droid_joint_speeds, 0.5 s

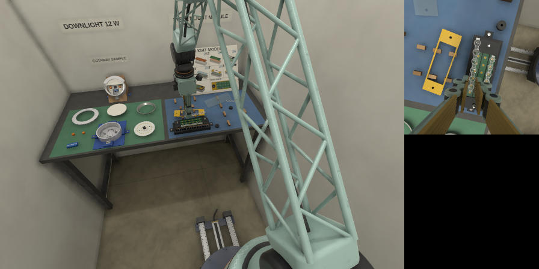R joints -8 44 102 -1 34 -85, 813 111 97, 2 -1 -100, -100 -8 -2, 14. Torso joints 147. Camera 56 194 755, 66 -14 -74, -21 -98 0

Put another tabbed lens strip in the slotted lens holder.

[-0.07, 0.01, 0.10, 0.01, -0.12, 0.21, 0.93, 0.000]
